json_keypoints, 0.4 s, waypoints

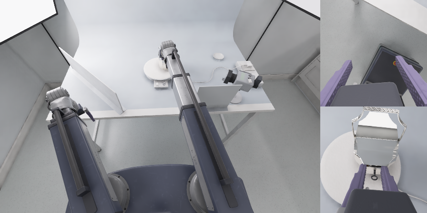R 853 -84 964, 62 -2 -78, -3 -100 0, 26. L 402 382 912, 0 0 -100, 52 -86 0, 80. Camera 31 -3 1600, 56 -3 -83, -5 -100 0
{"right": {"points": [778.8, -81.3, 1058.0, 854.2, -60.5, 964.2, 852.7, -106.6, 964.1]}, "left": {"points": [402.1, 382.1, 1032.3, 427.8, 339.3, 912.2, 376.2, 425.0, 912.3]}}

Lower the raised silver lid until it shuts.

{"right": {"points": [777.0, -83.0, 1055.9, 850.1, -62.2, 960.2, 848.7, -108.2, 960.1]}, "left": {"points": [401.8, 382.8, 1031.1, 427.4, 340.0, 911.1, 375.9, 425.7, 911.1]}}
